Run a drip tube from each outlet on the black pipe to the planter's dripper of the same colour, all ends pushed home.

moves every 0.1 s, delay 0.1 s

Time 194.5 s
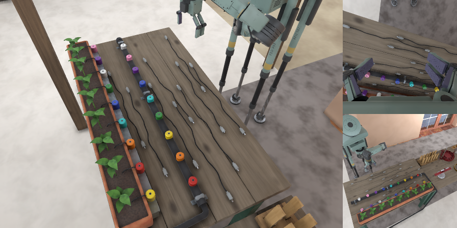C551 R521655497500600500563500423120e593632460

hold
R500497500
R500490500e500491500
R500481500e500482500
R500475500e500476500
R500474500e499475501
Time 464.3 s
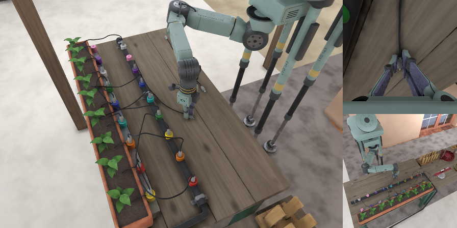C551 R518706417504600498551500586011e508643509

R494478512
R486468526
R477466540499497499500
R472470551500491500500e516498548
R469475558500485500500
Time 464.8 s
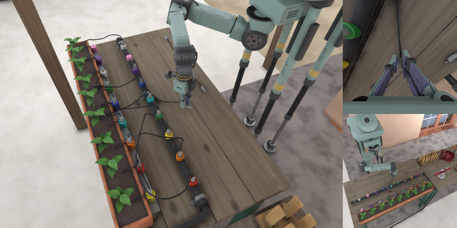C551 R513695427504600497550501587011e512638519

R468480559500479500500
R466483561498475503500
R466486561496472506500
R466488561492471512500
R465489561489469518500e543536558
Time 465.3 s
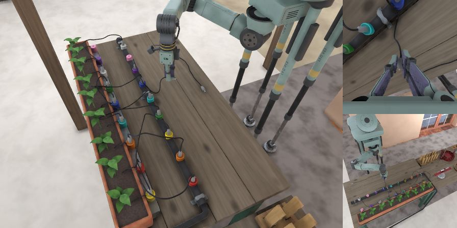C551 R496684457501600494515506599011e523642545

R465490561486469525500
R464491561484470531500
R464491560483472536500
R464491560483475541500
R465491558485479543500
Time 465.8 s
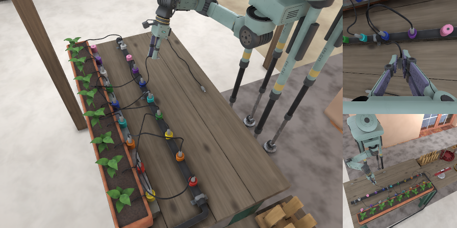C551 R479679488469587462457522587011e551667571

R468492554487484542500
R473493545489490535500
R482496531492495523500
R490498517496497513500
R496499506
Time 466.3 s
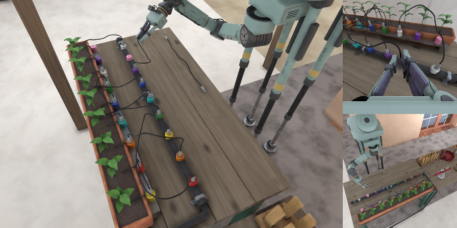C551 R464675513438545435428502570011e572702569

hold
hold
R500500499500500500500
hold
hold
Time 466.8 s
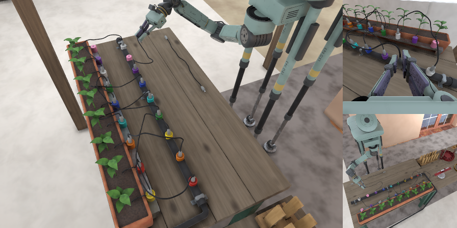C551 R463675515437541434427499569011e573704568

R498500497500499500500
R492499488498496502500e493495501
R483496475496491504500e485487503
R473494464494488505500e477477505
R463493459492489506500e469469504
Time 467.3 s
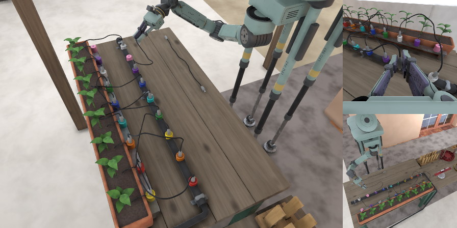C551 R460674510440538429423499564011e570701569

R453494460490492508500e466465501
R443497467488498509500e465465498
R438501478488504508500e467469494
R439505490490510507500e471477491
R444507499492513507500e475485489
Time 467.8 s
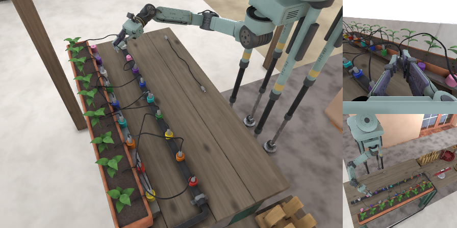C551 R435672492445518418417499556011e552685568

R452509505493513506500e481493489
R464509507495511505500e485499490
R478506505497507503500e493501494
Re498501498
hold
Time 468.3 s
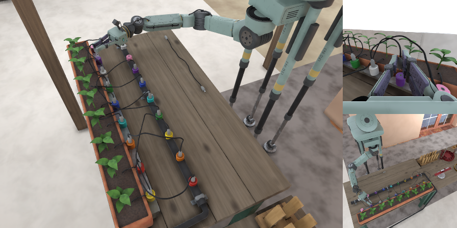C551 R414675493431504428428498569011e543681563

R500500501
hold
hold
hold
R501505500
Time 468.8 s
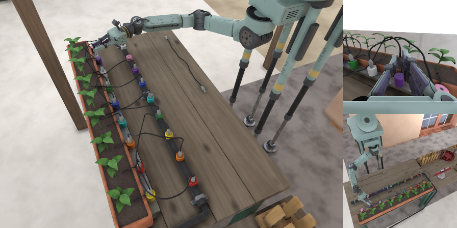C551 R413676493430504429428498570011e542681563

R501511500
R500513500
R499511500
R500509499501500500500
R500510499501501499500
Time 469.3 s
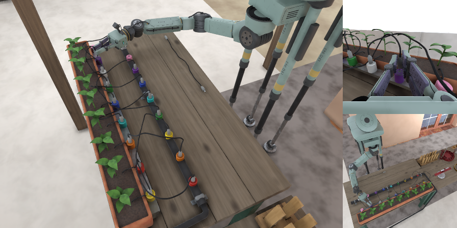C551 R413679493430503428428499570011e543684562

R500513499502501498500
R499517499
R499522499503499497500
R499525499503499496500
R499527499
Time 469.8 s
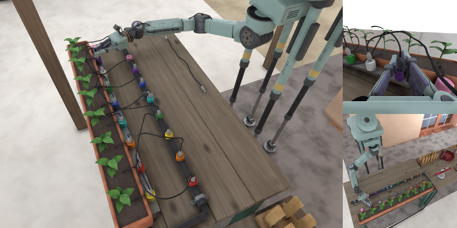C551 R413682493430503429429498570011e543686561

R499525499503500496500
hold
hold
R499515499502499496500
R500506500500499498500
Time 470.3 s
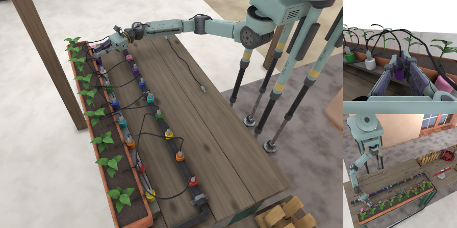C551 R413683493429503429429497571011e543687561

R500502500
R500499500500500499500
hold
hold
hold
hold
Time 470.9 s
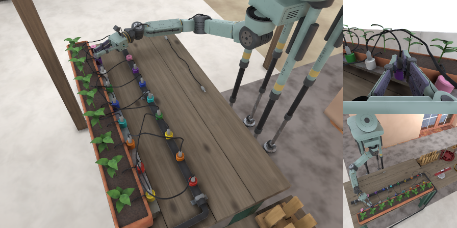C551 R413683493430504429429498570011e543687562

R500499500500500500510
hold
hold
hold
hold
hold
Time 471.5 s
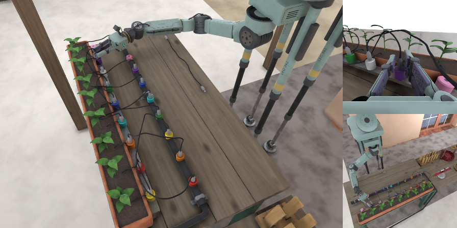C551 R413682493430504429429498570021e543686562

R503499503
R507496507
R511484512504500497500
R513466514512500491500e507439522
R517451517523499489500e507413521
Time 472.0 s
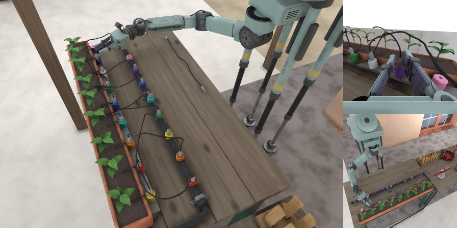C551 R416680495430506429429498570021e545683565

R521447518534496492500e508404511
R527451524537493498500e513417505
R536457532533490506500
R542472538523489509500
R543483539515491509500
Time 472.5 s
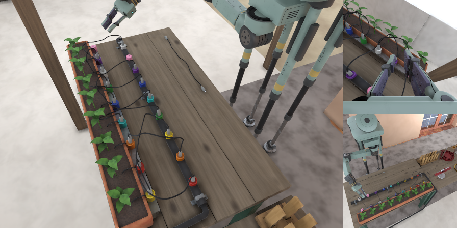C551 R431654509436547439423465554021e552644572

R536493532508494506500
R526498523504496504500
R515500513501497502500
hold
hold
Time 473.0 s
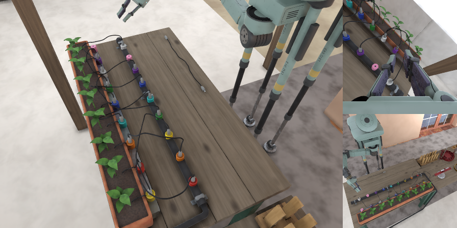C551 R444652521437549440423453543021e568645579

hold
R501502501501499500500
R506511504506497499500
R516528511515494496500
R528547521525490493500e512495503
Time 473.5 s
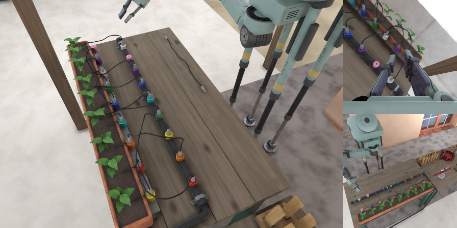C551 R446655522439553441421452538021e568645579

R541561533533486489500e514494503
R552565545537483485500e516493503
R561562556539481482500e518492503
R567554563539480479500e516490502
R564540560533482477500e514491501
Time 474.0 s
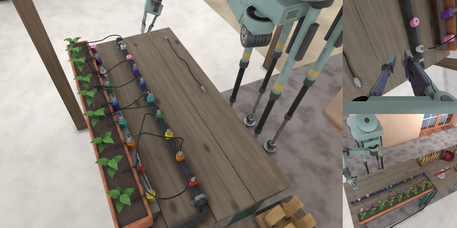C551 R471685544469591472408464486021e576642581

R556526553527486479500e510492500
R543515540519490483500e508494500
R526507523511494489500e504496500
R511502509
R502500502502499498500
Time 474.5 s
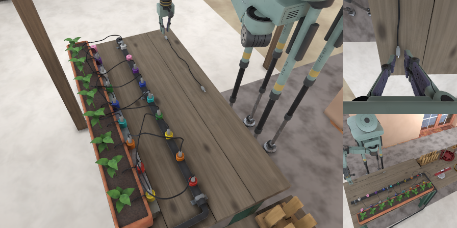C551 R493695564497600503408499462021e582640581

hold
hold
R501503498
R502506496
R503511493
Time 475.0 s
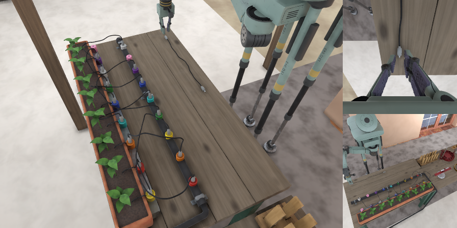C551 R493695564498600504408500461021e582639581

R504516491
R504521492
R502522495
R501516499
R500509500
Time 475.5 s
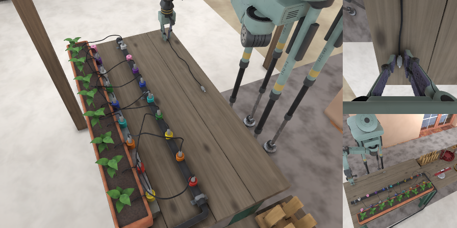C551 R494704561498600504408500461021e583643582

R500504500
hold
R500501500
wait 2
R500501500500500500479
hold
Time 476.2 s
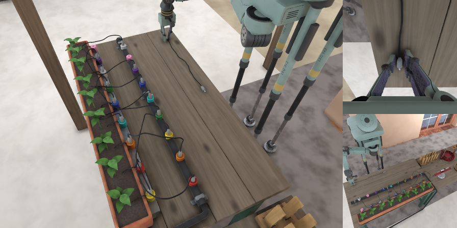C551 R494706561498600504408500461021e583644582

hold
hold
hold
hold
hold
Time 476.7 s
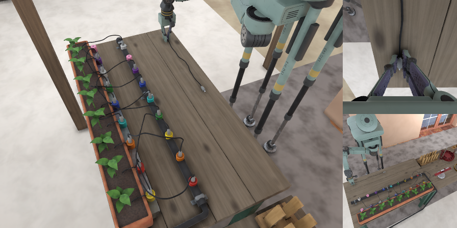C551 R494706561498600504408500461012e583644582

hold
R500496500
R500489499
R497476494
R493462488500501500500
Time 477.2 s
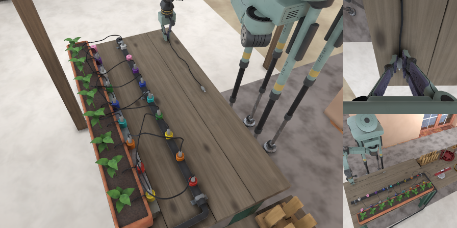C551 R494703560498600504408500461011e583643582

R486453478499508501500
R478454467496518503500
R474462460487525507500
R472471459475528513500
R474478462466527517500
